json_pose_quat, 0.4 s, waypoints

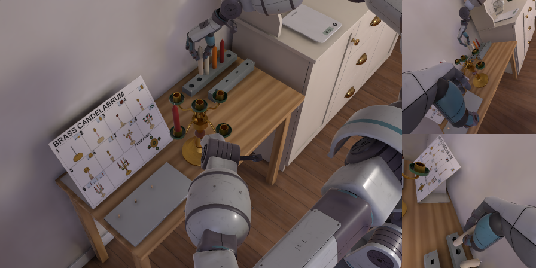R 855 -135 203, 0 0 -100, 71 70 0, 8, tips 22 44 153, 30 73 154, 6 71 155. L 417 290 321, 0 0 -100, -82 57 0, 65, tips 22 -15 153, 30 -100 155, 5 -100 155. Base. Camera -68 888 1485, 41 -45 -79, -75 -67 -1
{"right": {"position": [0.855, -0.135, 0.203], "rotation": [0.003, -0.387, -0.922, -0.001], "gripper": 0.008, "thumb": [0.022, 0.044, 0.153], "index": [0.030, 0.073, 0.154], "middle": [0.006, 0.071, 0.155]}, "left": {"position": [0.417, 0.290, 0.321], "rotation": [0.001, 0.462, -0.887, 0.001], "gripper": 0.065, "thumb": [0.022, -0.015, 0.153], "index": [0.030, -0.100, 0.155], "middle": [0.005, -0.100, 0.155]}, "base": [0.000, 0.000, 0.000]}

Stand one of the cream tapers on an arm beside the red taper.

{"right": {"position": [0.790, -0.087, 0.269], "rotation": [0.002, -0.384, -0.923, -0.003], "gripper": 0.000, "thumb": [0.022, 0.058, 0.149], "index": [0.029, 0.065, 0.151], "middle": [0.007, 0.065, 0.153]}, "left": {"gripper": 0.064, "thumb": [0.021, -0.015, 0.153]}}
